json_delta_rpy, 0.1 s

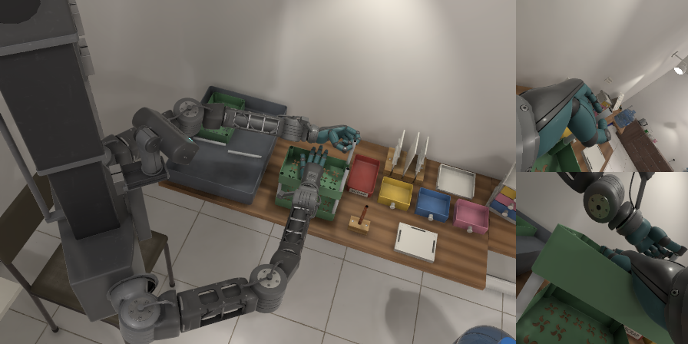R 720 139 113, 34 41 -84, 54 65 54, 30, tips 55 104 75, 27 142 98, 4 154 101, -18 144 98. L 844 93 270, 34 -94 -5, -94 -34 -1, 6, tips 17 -32 106, 18 -63 108, 6 -43 74, -10 -40 66. Base. Camera 61 -747 1500, 28 55 -79, 92 -38 6

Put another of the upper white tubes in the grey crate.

{"right": {"grip": 0.16}, "left": {"grip": 0.03}}
